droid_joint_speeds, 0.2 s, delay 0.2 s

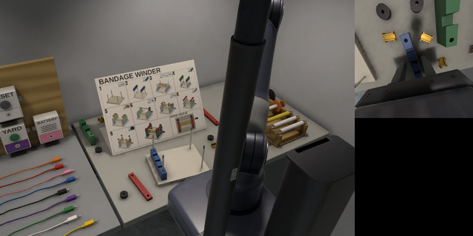R joints 39 42 118 -1 20 -42, 301 -197 37, 0 0 -100, 6 -100 0, 42. Torso joints 582. Base. Camera -409 462 851, 71 -39 -59, -46 -89 4

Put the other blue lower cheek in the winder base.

[0.01, 0.01, 0.01, 0.00, -0.01, -0.01, 0.62, 0.000, 0.000, 0.000, 0.00]
